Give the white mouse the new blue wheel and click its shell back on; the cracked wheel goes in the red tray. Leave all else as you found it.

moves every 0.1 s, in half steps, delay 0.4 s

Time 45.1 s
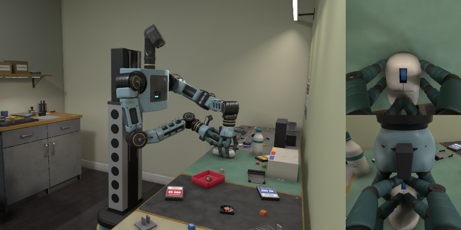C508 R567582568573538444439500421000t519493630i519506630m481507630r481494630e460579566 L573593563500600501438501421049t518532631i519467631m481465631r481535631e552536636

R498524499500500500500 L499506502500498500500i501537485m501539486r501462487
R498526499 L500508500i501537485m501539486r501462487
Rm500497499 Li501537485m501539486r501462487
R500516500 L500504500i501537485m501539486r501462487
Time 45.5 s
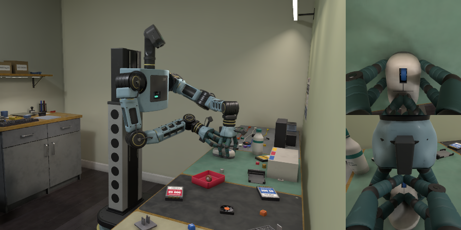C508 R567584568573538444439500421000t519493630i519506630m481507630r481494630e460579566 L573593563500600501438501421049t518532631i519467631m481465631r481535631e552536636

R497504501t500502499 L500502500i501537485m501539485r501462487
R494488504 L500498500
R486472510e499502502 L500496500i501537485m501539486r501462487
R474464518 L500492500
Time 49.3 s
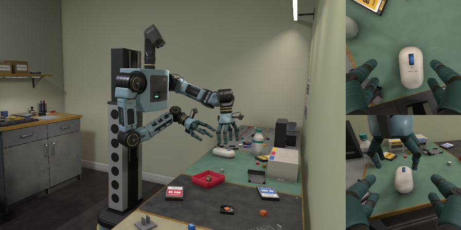C508 R549575582573538444439500421092t519446631i519554631m481554631r481446631e450580571 L575578569512598486431499428089t519553631i519448631m481447631r481553631e561536650

L507468541480518480500
L504476531485514484500e503494563
L502484518491508490500
L501492509
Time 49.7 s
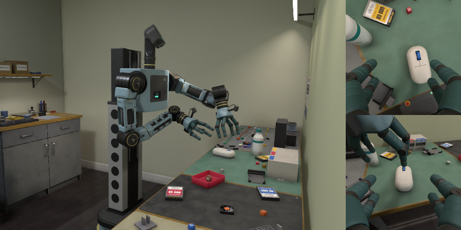C508 R548575583573538444439500421091t519447631i519553631m481553631r481447631e449580571 L577572577523592470423499436089t519553631i519448631m481447631r481553631e564537666

hold
hold
hold
hold
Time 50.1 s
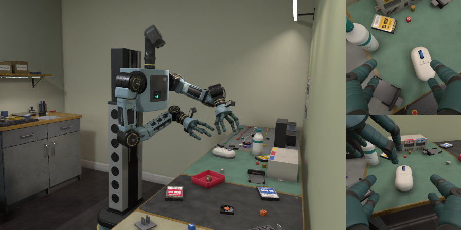C508 R548575583573538444439500421090t519447631i519553631m481553631r481447631e449580572 L578568581529587460418500442089t519553631i519447631m481447631r481553631e565537677

hold
hold
L496500499
hold
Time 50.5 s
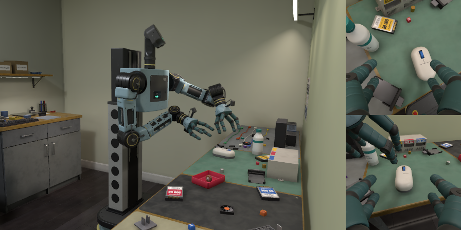C508 R548575583573538444439500421090t519447631i519553631m481553631r481447631e449580572 L578568582529587460418500442089t519553631i519447631m481447631r481553631e565537678

hold
hold
L498498499
hold
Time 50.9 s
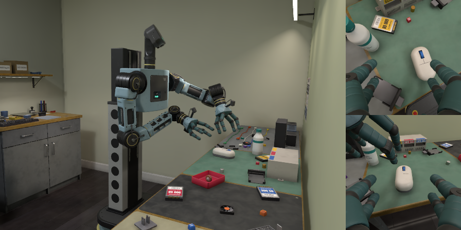C508 R548575583573538444439500421090t519447631i519553631m481553631r481447631e449580572 L578568582529587460418500442089t519553631i519447631m481447631r481553631e565537678

hold
hold
hold
hold
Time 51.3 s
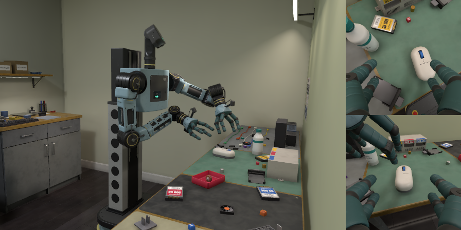C508 R548575583573538444439500421090t519447631i519553631m481553631r481447631e449580572 L578568581529587460418500442089t519553631i519447631m481447631r481553631e565537678

hold
hold
hold
hold
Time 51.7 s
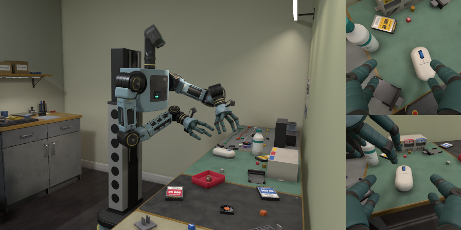C508 R548575583573538444439500421090t519447631i519553631m481553631r481447631e449580572 L578568581529587460418500442089t519553631i519447631m481447631r481553631e565537678

hold
hold
hold
hold
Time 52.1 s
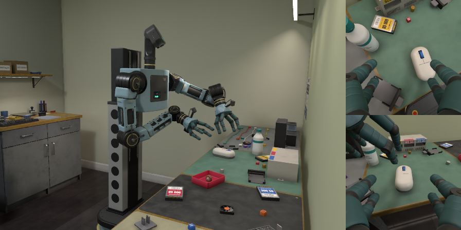C508 R548575583573538444439500421090t519447631i519553631m481553631r481447631e449580572 L578568581529587460418500442089t519553631i519447631m481447631r481553631e565537678

hold
hold
hold
hold
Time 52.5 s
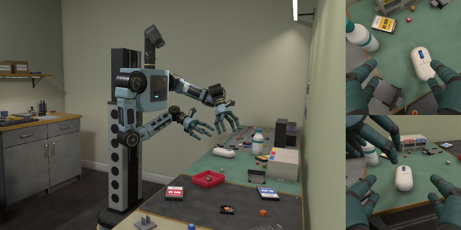C508 R548575583573538444439500421090t519447631i519553631m481553631r481447631e449580572 L578568581529587460418500442089t519553631i519447631m481447631r481553631e565537678

done
